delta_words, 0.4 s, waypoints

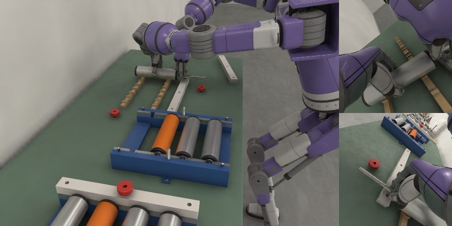R 67 501 1178, -1 100 1, -17 0 -99, 5, tips 15 35 124, 23 55 125, 6 54 125, -10 43 56. L -53 499 1211, 2 100 0, -25 0 -97, 42, tips 15 -18 124, 21 -74 125, 4 -75 125, -12 -74 121. Base. Camera 1345, 0 51 86, 100 -1 0

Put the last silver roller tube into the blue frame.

R left 6 away 2 cw 1 open 2t500499500i500501500m500501500r500499500 L up 2 close 15t501477495i500513498m500507498r499503499 B500500500
